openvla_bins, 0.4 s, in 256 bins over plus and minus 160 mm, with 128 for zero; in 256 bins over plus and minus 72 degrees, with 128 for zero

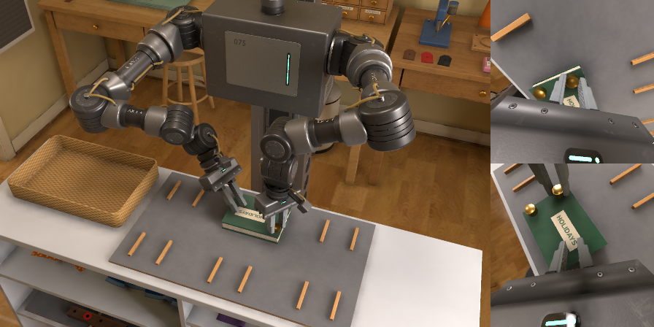R -19 113 1388, 50 85 17, -66 50 -57, 20. L 81 161 1328, 1 75 66, -85 35 -39, 24. Base. Camera 1053, -1 -75 -66

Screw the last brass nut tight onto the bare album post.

128 128 128 128 128 128 46 128 128 128 128 195 187 32 128 128 128
